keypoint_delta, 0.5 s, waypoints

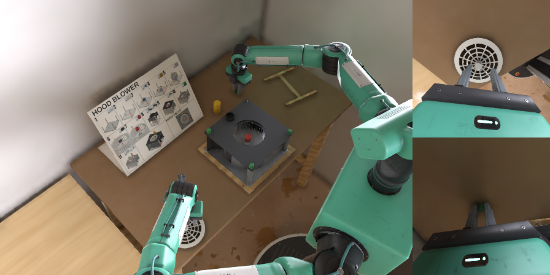R 139 1262 1162, 0 100 0, 71 0 -71, 16. L -68 1216 512, 1 100 0, 100 -1 -5, 44. Base. Camera 1277, 0 81 58, 100 0 0

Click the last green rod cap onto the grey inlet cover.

R505412469512500489490500512 L495503496499500501499499501 B500500500
